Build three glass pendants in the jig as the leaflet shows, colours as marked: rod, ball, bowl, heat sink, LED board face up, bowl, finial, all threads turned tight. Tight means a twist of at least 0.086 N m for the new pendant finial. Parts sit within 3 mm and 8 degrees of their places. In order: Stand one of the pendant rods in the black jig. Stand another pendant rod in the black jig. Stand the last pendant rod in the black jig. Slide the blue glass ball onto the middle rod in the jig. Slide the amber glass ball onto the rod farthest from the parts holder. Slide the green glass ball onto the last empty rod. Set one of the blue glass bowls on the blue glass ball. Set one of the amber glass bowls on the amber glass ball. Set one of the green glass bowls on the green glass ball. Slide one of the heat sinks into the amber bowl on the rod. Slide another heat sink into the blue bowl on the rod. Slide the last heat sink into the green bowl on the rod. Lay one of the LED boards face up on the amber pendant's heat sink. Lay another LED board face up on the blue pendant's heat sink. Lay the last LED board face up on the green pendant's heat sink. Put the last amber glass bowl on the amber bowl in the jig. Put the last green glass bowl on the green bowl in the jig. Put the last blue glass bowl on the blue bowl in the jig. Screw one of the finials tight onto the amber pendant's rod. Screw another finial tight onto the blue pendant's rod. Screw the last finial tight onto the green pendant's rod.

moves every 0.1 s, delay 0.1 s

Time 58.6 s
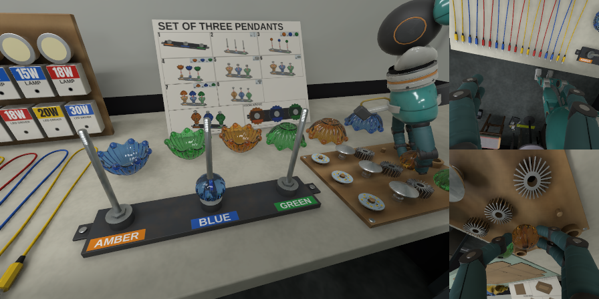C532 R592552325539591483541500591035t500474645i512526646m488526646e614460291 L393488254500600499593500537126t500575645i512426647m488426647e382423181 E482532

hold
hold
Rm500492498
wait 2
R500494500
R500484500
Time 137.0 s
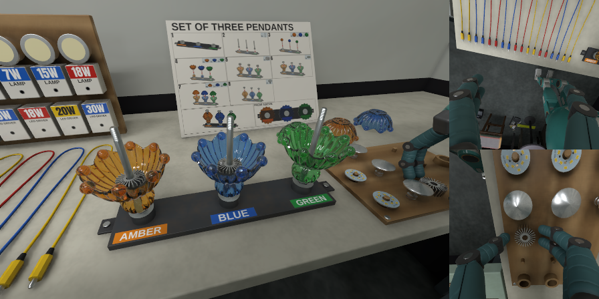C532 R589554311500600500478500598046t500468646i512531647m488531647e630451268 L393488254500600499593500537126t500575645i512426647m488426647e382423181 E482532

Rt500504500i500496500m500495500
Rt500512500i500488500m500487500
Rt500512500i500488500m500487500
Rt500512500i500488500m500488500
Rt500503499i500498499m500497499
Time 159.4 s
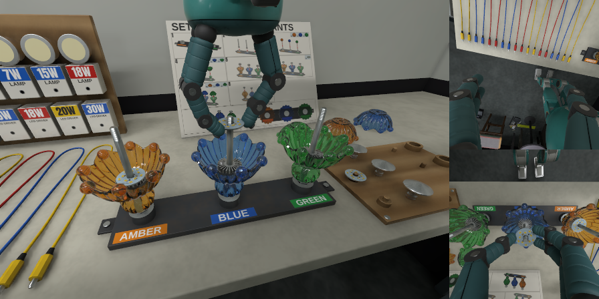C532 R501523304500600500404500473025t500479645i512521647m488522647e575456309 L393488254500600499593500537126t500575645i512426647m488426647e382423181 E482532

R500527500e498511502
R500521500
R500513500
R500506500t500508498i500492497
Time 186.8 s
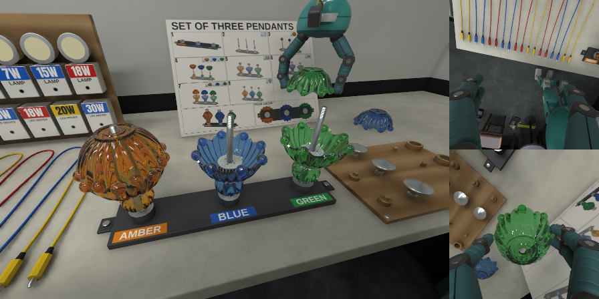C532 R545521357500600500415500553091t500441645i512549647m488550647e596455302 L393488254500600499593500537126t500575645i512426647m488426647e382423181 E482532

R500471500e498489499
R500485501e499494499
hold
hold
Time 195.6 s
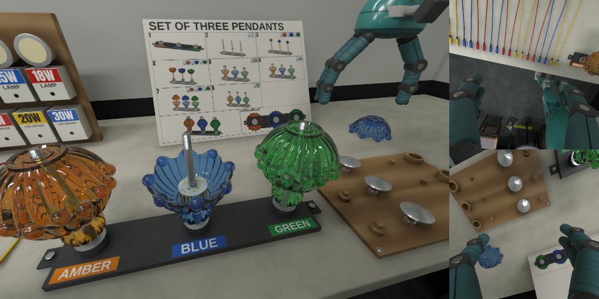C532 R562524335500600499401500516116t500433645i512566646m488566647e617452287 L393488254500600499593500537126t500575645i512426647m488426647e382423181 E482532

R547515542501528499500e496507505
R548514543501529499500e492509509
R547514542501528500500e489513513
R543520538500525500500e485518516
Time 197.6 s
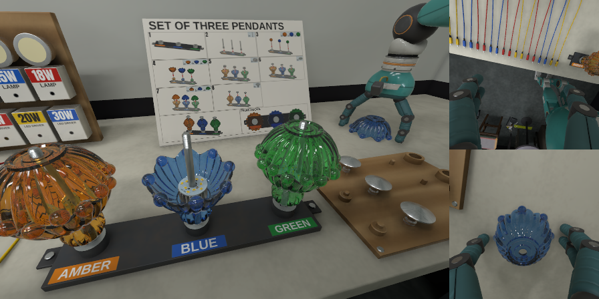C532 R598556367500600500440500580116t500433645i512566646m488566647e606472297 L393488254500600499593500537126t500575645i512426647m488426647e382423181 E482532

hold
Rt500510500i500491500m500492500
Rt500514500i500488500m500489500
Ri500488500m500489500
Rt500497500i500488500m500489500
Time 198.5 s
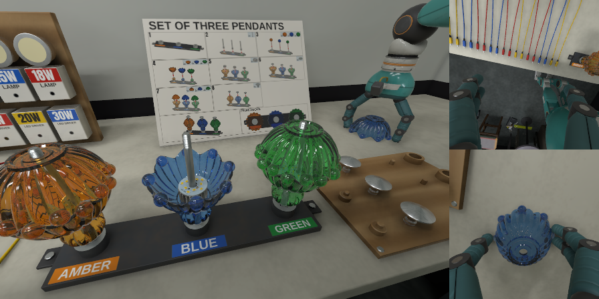C532 R598556367500600500440500580096t500440646i512552647m488555647e606472297 L393488254500600499593500537126t500575645i512426647m488426647e382423181 E482532

Ri500488500
Rt500514500i500487500m500488500
Ri500487500
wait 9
R501494500
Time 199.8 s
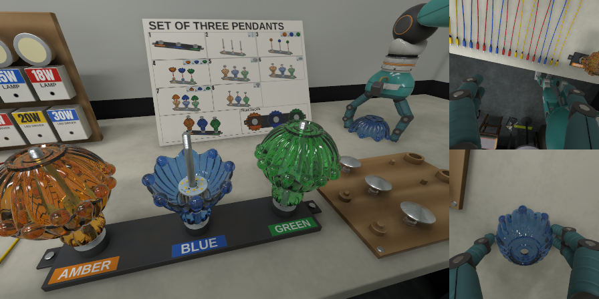C532 R598556367500600500440500580091t500443646i512551647m488552647e606472297 L393488254500600499593500537126t500575645i512426647m488426647e382423181 E482532

R501483500
R500466500e506479496
R499452500e506471495
R499442501e506471494
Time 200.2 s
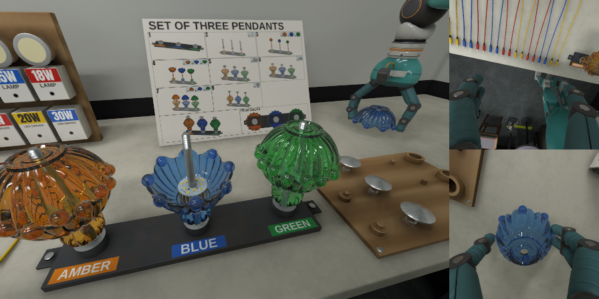C532 R599546367500600500440500580091t500443646i512551647m488552647e608468296 L393488254500600499593500537126t500575645i512426647m488426647e382423181 E482532

R500442500
R500441501
R500443500
R500450500
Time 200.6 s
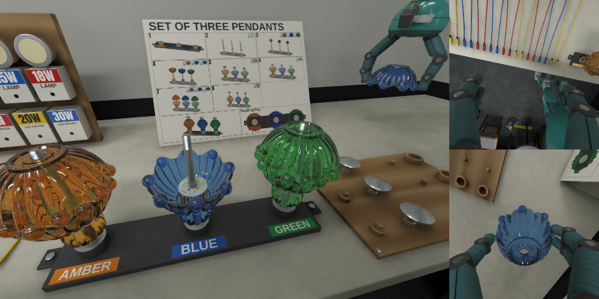C532 R599521367500600500440500580091t500443646i512551647m488552647e610457293 L393488254500600499593500537126t500575645i512426647m488426647e382423181 E482532

R500462500
R500477501
R500491501
hold
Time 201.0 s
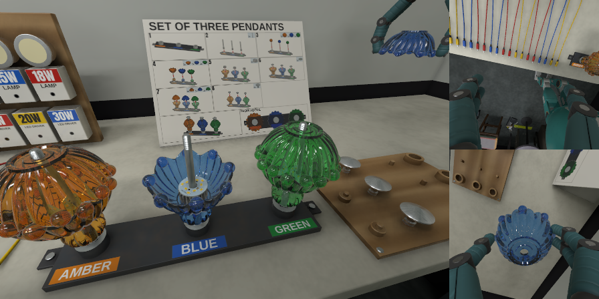C532 R599507367500600500440500580091t500443646i512551647m488552647e609451293 L393488254500600499593500537126t500575645i512426647m488426647e382423181 E482532

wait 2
B499500500
B492501499
B482503497
B476504497
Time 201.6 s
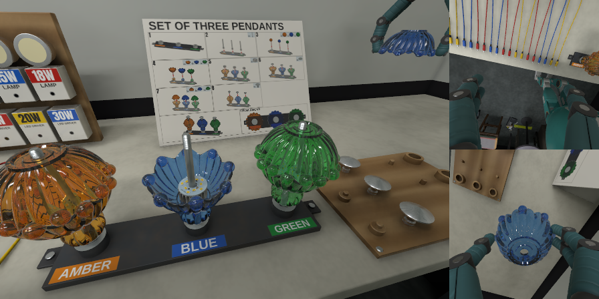C532 R599507367500600499440500580091t500443646i512551647m488552647e609451292 L393488254500600499593500537126t500575645i512426647m488426647e382423180 E482532

B482503498
hold
hold
hold
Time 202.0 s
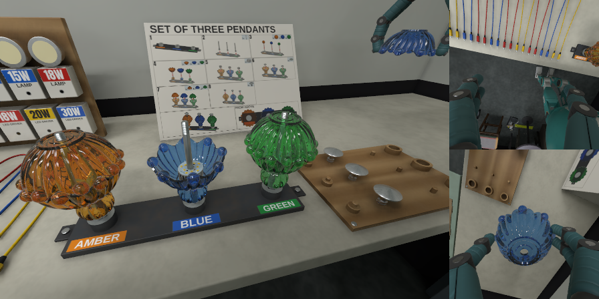C532 R599506367500600501440499580091t500443646i512551647m488552647e609452294 L393488254500600500593500537126t500575645i512426647m488426647e382423182 E482532

hold
hold
hold
hold
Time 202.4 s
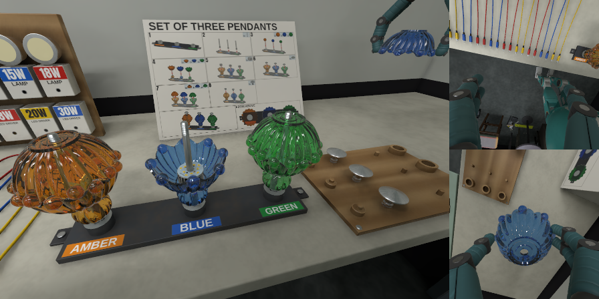C532 R599507367500600500440500580091t500443646i512551647m488552647e609451293 L393488254500600499593500537126t500575645i512426647m488426647e382423181 E482532

hold
hold
hold
R491500494500497500500
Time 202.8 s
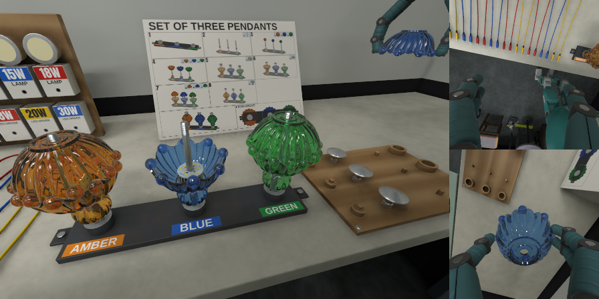C532 R599507367500600500440500580091t500443646i512551647m488552647e609451293 L393488254500600499593500537126t500575645i512426647m488426647e382423180 E482532

R481501488500492500500
R469502481500487500500
R459502475500483500500
R453502471500481500500
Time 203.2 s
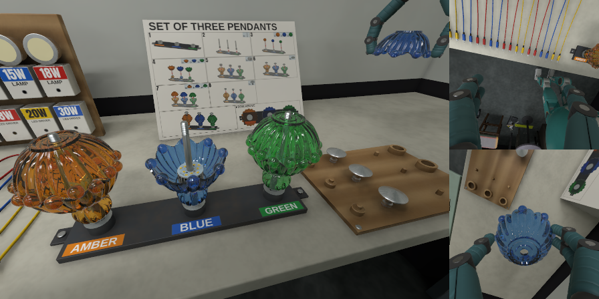C532 R591507362500600500431500573091t500443646i512551647m488552647e612451290 L393488254500600499593500537126t500575645i512426647m488426647e382423181 E482532

R452502471500481501500
R452503471499481501500e499497500
R451503471499480501500e495496503
R451502470500480500500e492497506
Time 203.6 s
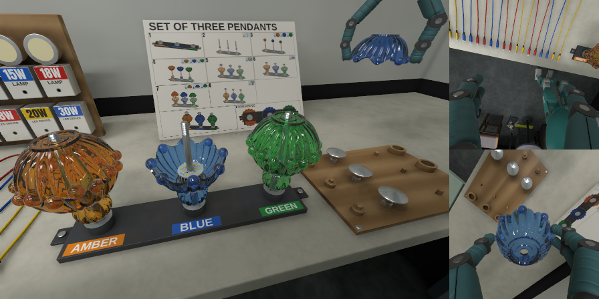C532 R570509350500600500414500550091t500443646i512551647m488552647e613449289 L393488254500600499593500537126t500575645i512426647m488426647e382423181 E482532

R452502470500480500500e489499509
R452503471499480501500e486501512
R452502471499480501500
R452502471500480500500
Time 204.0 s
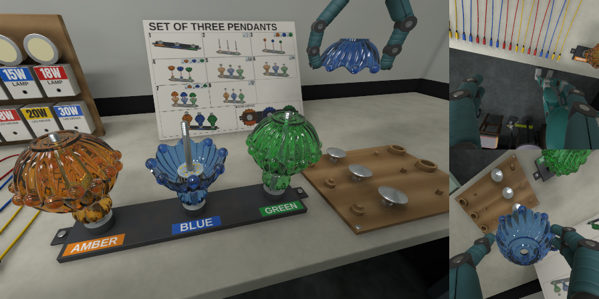C532 R549510337500600500402500522091t500443646i512551647m488552647e609449293 L393488254500600499593500537126t500575645i512426647m488426647e382423181 E482532

R452502471500480500500
R452503471499481501500
R451503470499480501500e468501517
R452502471499480500500e464500517
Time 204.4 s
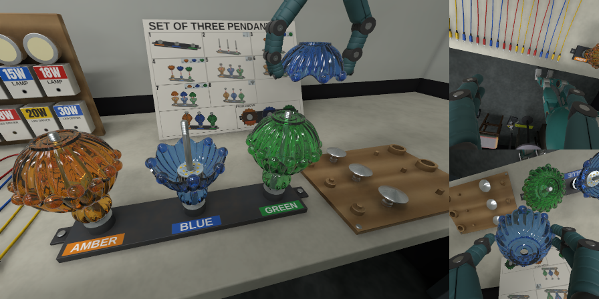C532 R528511325500600500400500493091t500443646i512551647m488552647e599450300 L393488254500600499593500537126t500575645i512426647m488426647e382423181 E482532

R452502471500480500500e461501516
R452504471500480500500e458504515
R452502471500480501500e456503512
R453502472499481501500e454503509
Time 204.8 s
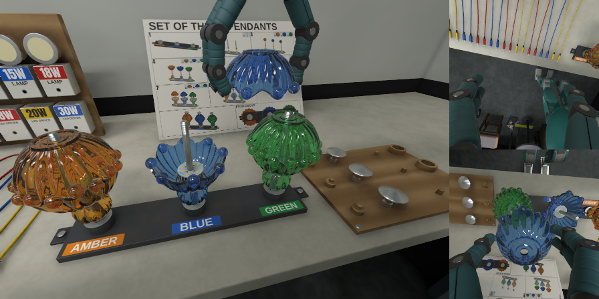C532 R507512312501600500407501463091t500443646i512551647m488552647e581451307 L393488254500600499593500537126t500575645i512426647m488426647e382423181 E482532

R456503473499482500500
R468505480500487500500
R481508488500492501500
R493506495
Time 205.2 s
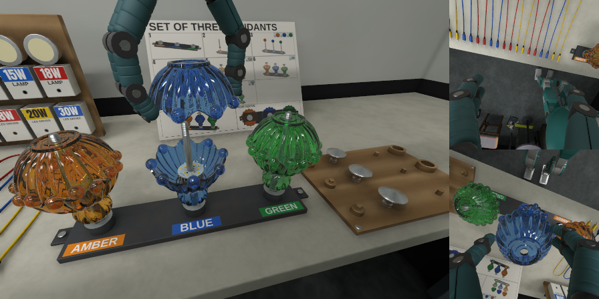C532 R489514301501600500419501441091t500443646i512551647m488552647e563453310 L393488254500600499593500537126t500575645i512426647m488426647e382423181 E482532

R499502499
hold
hold
R500507500
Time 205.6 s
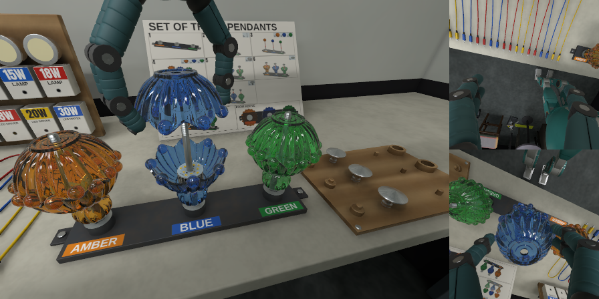C532 R487516300500600500421500439091t500443646i512551647m488552647e561454310 L393488254500600499593500537126t500575645i512426647m488426647e382423181 E482532

R501516501501501501500
R502521500502502501500
R502521500
R501518500501501500500
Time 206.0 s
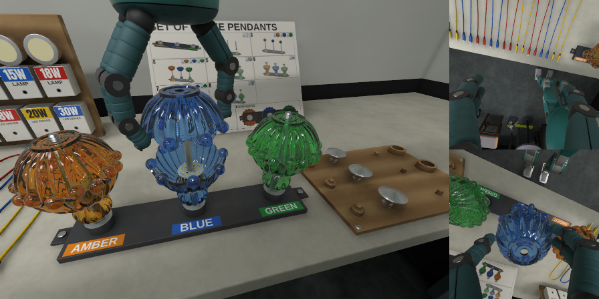C532 R488521300499600501420500440091t500443646i512551647m488552647e562457310 L393488254500600499593500537126t500575645i512426647m488426647e382423181 E482532

R500513500
R500510500
R500508500
R500507500
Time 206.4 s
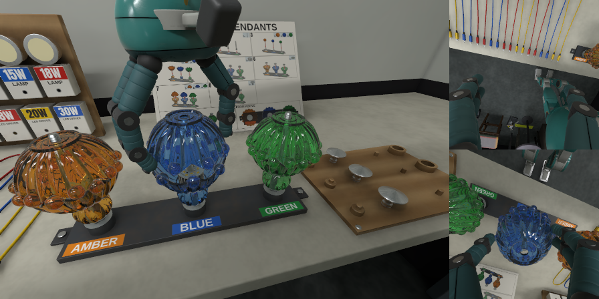C532 R488528300499600502420501441091t500443646i512551647m488552647e562461311 L393488254500600499593500537126t500575645i512426647m488426647e382423181 E482532

R500505500
hold
hold
hold
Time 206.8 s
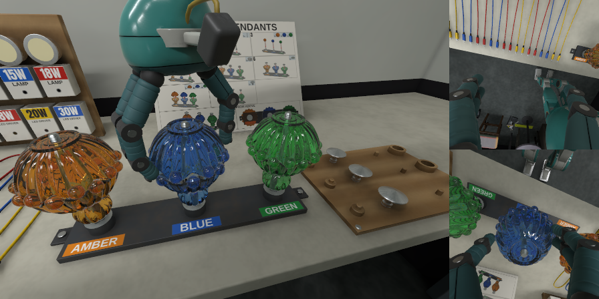C532 R488530300499600502420501441091t500443646i512551647m488552647e561462311 L393488254500600499593500537126t500575645i512426647m488426647e382423181 E482532

hold
R500500500t500508500i500493500m500495500
Rt500501500i500499500m500499500
Rt500499500i500501500m500501500
Rt500498500i500503500m500503500
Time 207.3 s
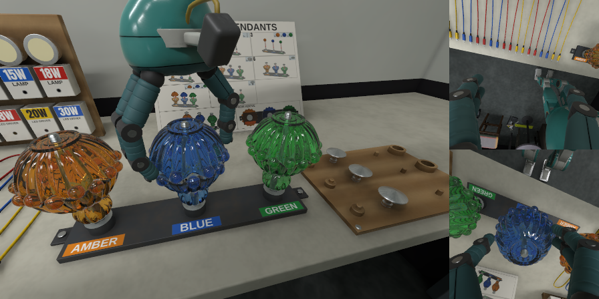C532 R488530300499600502420501441093t500442646i512551647m488552647e561462311 L393488254500600499593500537126t500575645i512426647m488426647e382423181 E482532

Rt500497500i500504500m500504500
Rt500495500i500508500m500506500
Rt500498500m500505500
hold
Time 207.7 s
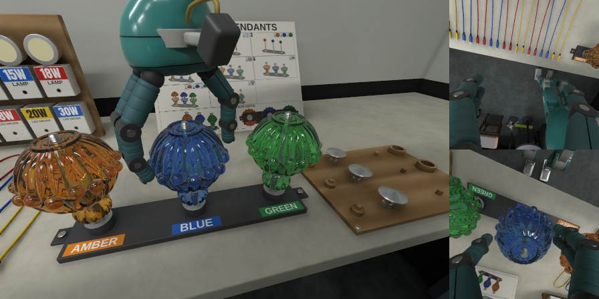C532 R488530300499600502420501441103t500437646i512557647m488557647e561462311 L393488254500600499593500537126t500575645i512426647m488426647e382423181 E482532

hold
Rt500501500
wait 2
R501489501t500504500i500497500m500498500
R503476502t500512500i500489500m500489500
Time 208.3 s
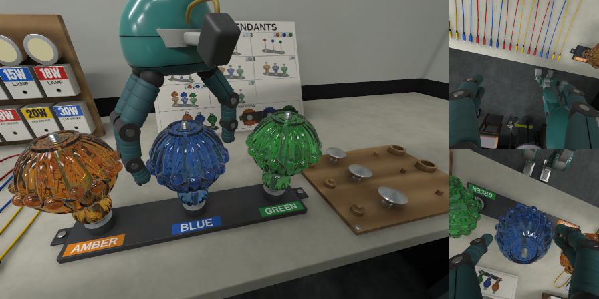C532 R488530300499600502420501441103t500439646i512560647m488559647e561462311 L393488254500600499593500537126t500575645i512426647m488426647e382423181 E482532

R514464507500501500500i500489500e517476497
R528461513499502500500t500509500i500489500m500489500
R544473520499503500500t500505500i500489500m500489500
R555491525499503500500t500504500i500488500m500489500
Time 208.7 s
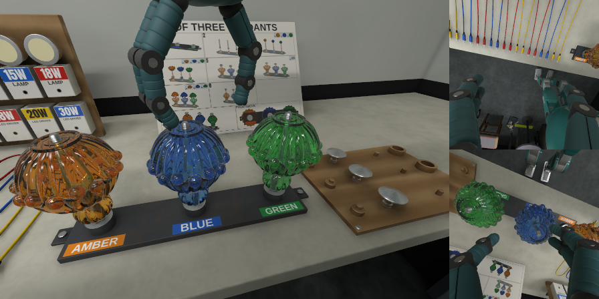C532 R496515304499600502418500442080t500451646i512548647m488547647e569454310 L393488254500600499593500537126t500575645i512426647m488426647e382423181 E482532

R559502528499504499500t500505500i500488500m500489500
R559504528500504499500t500507500i500489500m500489500e553498481
R559505527500504499500t500508500i500495500m500495500e550496477
R559506527500503499500t500509500i500496500m500495500e545498475
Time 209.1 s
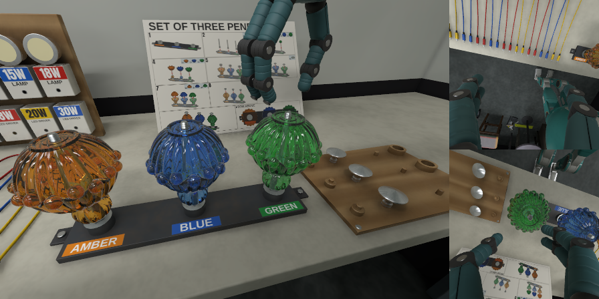C532 R522515316499600501415500447060t500457646i512534647m488534647e593452303 L393488254500600499593500537126t500575645i512426647m488426647e382423181 E482532

R559508528500504500500t500501500e540498474
R557513527499504500500t500504499i500493499m500493499
R548522522499503499500t500505500i500499500m500499500
R538530518500502499500t500505500
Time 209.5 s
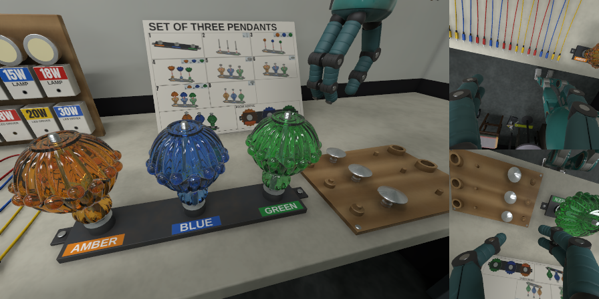C532 R547520327499600500413499451050t500463645i512530646m488530647e610452292 L393488254500600499593500537126t500575645i512426647m488426647e382423181 E482532

R525538512t500501500i500501500m500501500
R515541507501501500500t500502500i500501500m500501500
R506536503
R502527501
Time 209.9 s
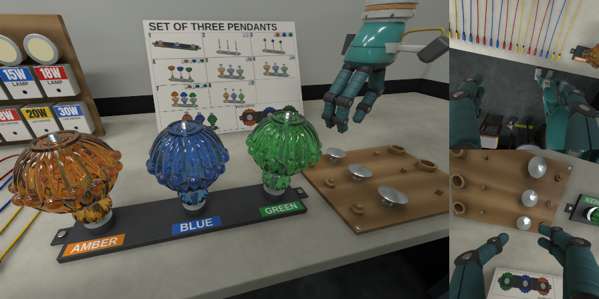C532 R557536332500600500412500453047t500466646i512531647m488531647e615457289 L393488254500600499593500537126t500575645i512426647m488426647e382423181 E482532

R500515499
hold
hold
hold
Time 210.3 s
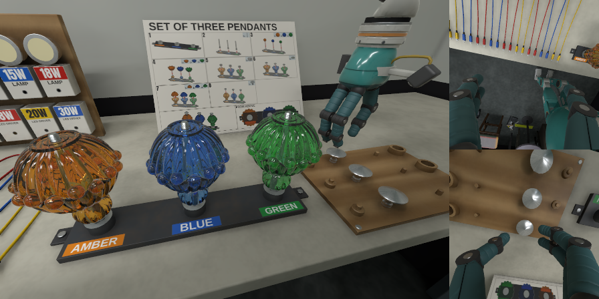C532 R557541332500600500412500453046t500468646i512531647m488531647e614460290 L393488254500600499593500537126t500575645i512426647m488426647e382423181 E482532

R500509500
R500518500
R500522500499500500500
R500519500e496506504
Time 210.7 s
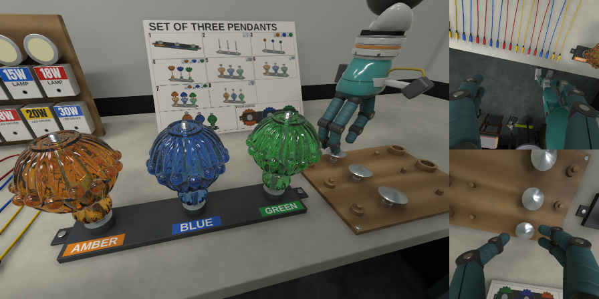C532 R557546332500600500412500453046t500468646i512531647m488531647e614462291 L393488254500600499593500537126t500575645i512426647m488426647e382423181 E482532

R500511500
hold
R500500500
hold
Rt500505500i500496500m500495500
Rt500512500i500488500m500488500
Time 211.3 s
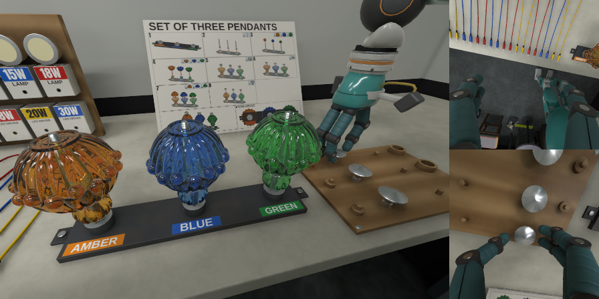C532 R557550332500600500412500453046t500468646i512531647m488531647e613464292 L393488254500600499593500537126t500575645i512426647m488426647e382423181 E482532

R500501500t500512500i500488500m500488500
Rt500503500i500499500m500499500
Rt500504498i500499499m500498499
Rt500508497i500496498m500495498
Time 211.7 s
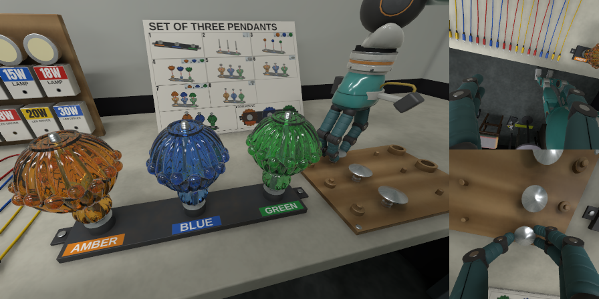C532 R557550332500600500412500453031t500475646i512523647m488523647e613464292 L393488254500600499593500537126t500575645i512426647m488426647e382423181 E482532

Rt500509497i500493498m500492498
Ri500493498
R500498500t500509497i500492498m500491497
R500488500
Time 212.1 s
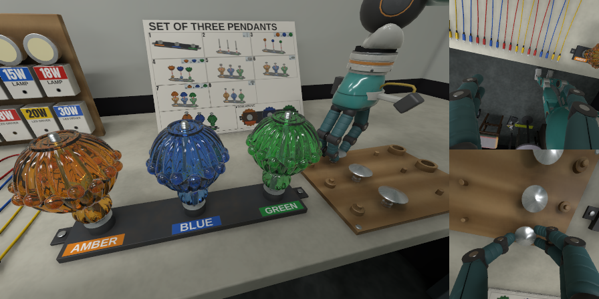C532 R557551332500600500412500453029t500477645i512523646m488523647e613464292 L393488254500600499593500537126t500575645i512426647m488426647e382423181 E482532

R500476500
R500461500m500492498
R498449500
R490446497500498500500
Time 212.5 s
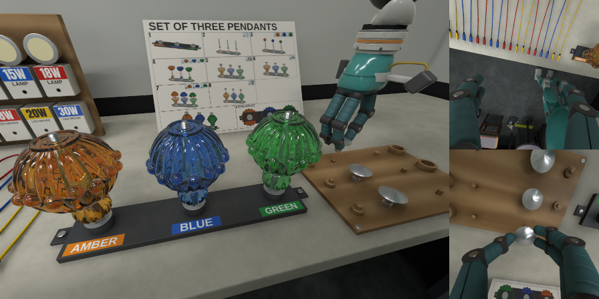C532 R557541332500600500412500453029t500477645i512523646m488523646e614459290 L393488254500600499593500537126t500575645i512426647m488426647e382423181 E482532

R480449493500495500500
R467460487500492500500e485486510
R455472484500490500500
R448484481499489499500
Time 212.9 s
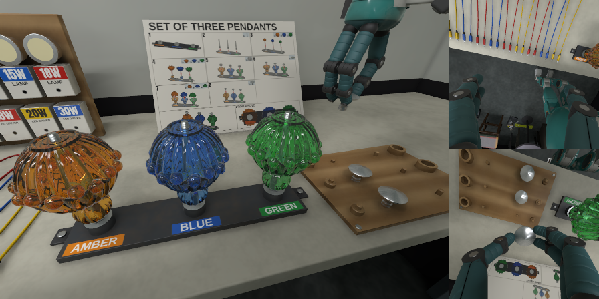C532 R549520329500600500415500447029t500477645i512523646m488523646e612452290 L393488254500600499593500537126t500575645i512426647m488426647e382423181 E482532

R447491480499488500500
R446496479500488500500
R446496479500488500500e456500522
R446496479500488500500e455498519
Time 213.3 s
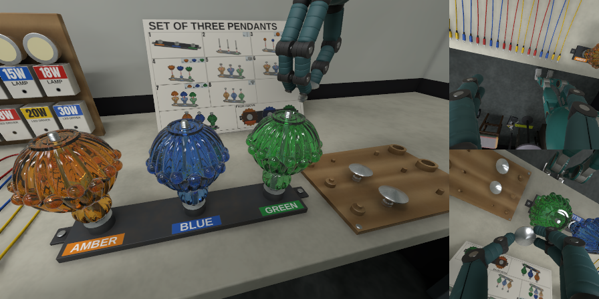C532 R526514320500600500426500433029t500477645i512523646m488523646e598452301 L393488254500600499593500537126t500575645i512426647m488426647e382423181 E482532

R446496480500488501500e453500516
R447497480500488501500e451501513
R446495480500488501500
R447496479500488500500
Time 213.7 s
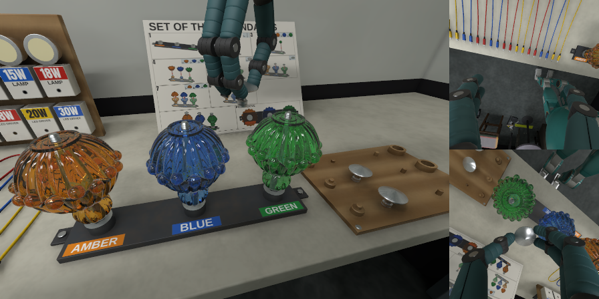C532 R502513311500600500439500421029t500477645i512523646m488523646e577452308 L393488254500600499593500537126t500575645i512426647m488426647e382423181 E482532

R446496479500487500500
R446495479500487501500
R447495480500488501500e447497494
R447496480500488501500e446496490
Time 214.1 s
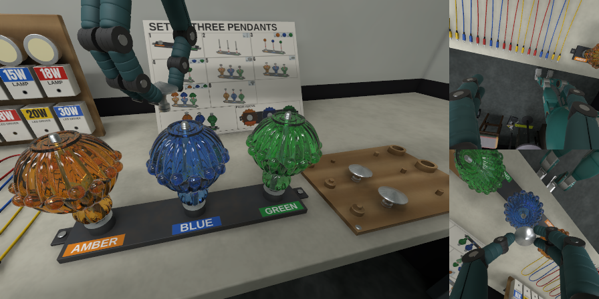C532 R479511302500600500455500411029t500477645i512523646m488523646e553453310 L393488254500600499593500537126t500575645i512426647m488426647e382423181 E482532

R450497481500489500500
R463501486500492500500
R477504491500495501500
R491505497500497501500
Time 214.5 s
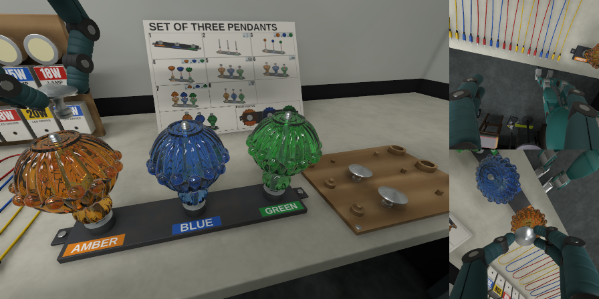C532 R459510295501600500469500405029t500477645i512523646m488523646e532453305 L393488254500600499593500537126t500575645i512426647m488426647e383423181 E482532

R498502499
hold
R500500500
hold
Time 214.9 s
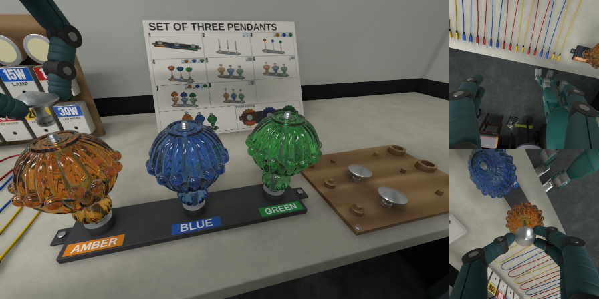C532 R456511294500600500472500404029t500477645i512523646m488523646e530453304 L393488254500600499593500537126t500575645i512426647m488426647e382423181 E482532

R500503500
R500506500
R500508500
R500508500
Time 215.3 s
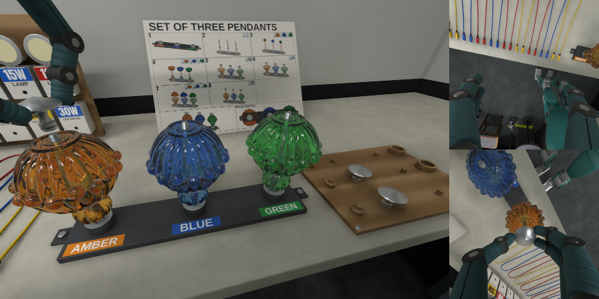C532 R456513294500600500472500404029t500477645i512523646m488523646e530454304 L393488254500600499593500537126t500575645i512426647m488426647e382423181 E482532

hold
hold
R500501500
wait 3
R500500500500505500500
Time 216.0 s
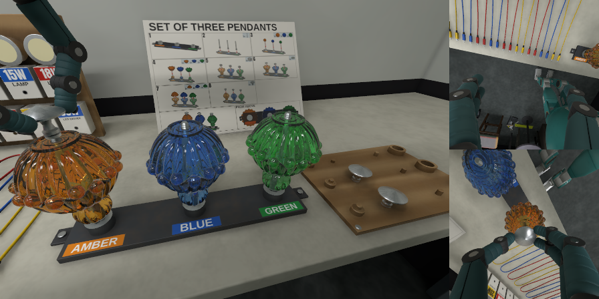C532 R456515294500600500472500404029t500477645i512523646m488523646e530456304 L393488254500600499593500537126t500575645i512426647m488426647e382423181 E482532

R500500500500511500500
R501500500500521500500
R501501500500530500500e501495500
R501501500500542500500
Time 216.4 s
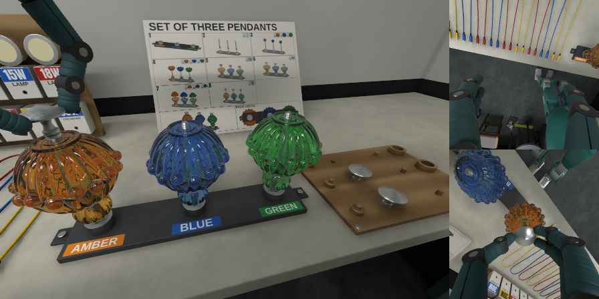C532 R456515293500600499450499413029t500477645i512523646m488523646e530455304 L393488254500600499593500537126t500575645i512426647m488426647e382423181 E482532

R500500500501551499500
R500501500500556499500
R500501500500558500500e500493499
R501501500500558500500
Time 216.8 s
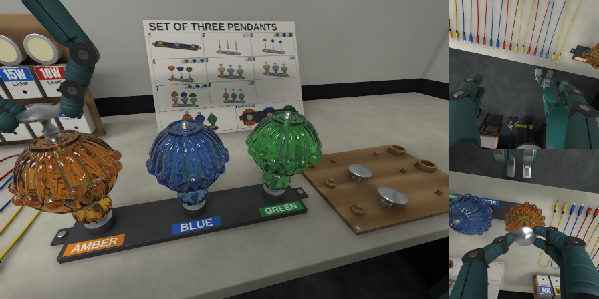C532 R456515293500600500404500471029t500477645i512523646m488523646e530453304 L393488254500600499593500537126t500575645i512426647m488426647e382423181 E482532

R501500499500558500500
R500501499500558500500e500493499
R500501500500557499500
R500501500500557499500
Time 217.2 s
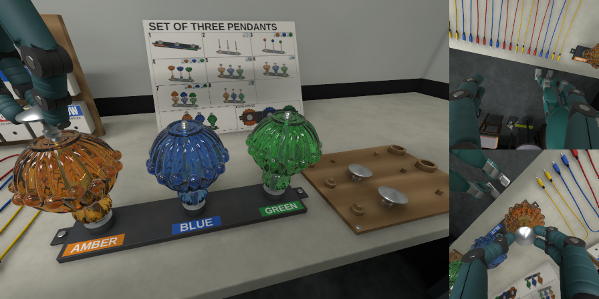C532 R456515293499600500415500553029t500477645i512523646m488523646e530450304 L393488254500600499593500537126t500575645i512426647m488426647e382423181 E482532

R500501499500558500500
R500501499500558500500e499491497
R500501500500557499500
R499501500500557499500
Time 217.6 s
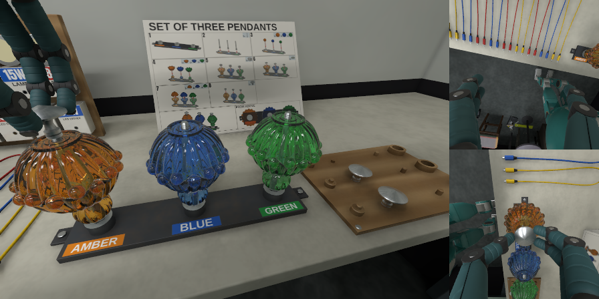C532 R456515293500600500484500599029t500477645i512523646m488523646e530448303 L393488254500600499593500537126t500575645i512426647m488426647e382423181 E482532

R499501500500557500500e498492498
R499501500501558500500
R500501500500556500500
R500501500500545500500
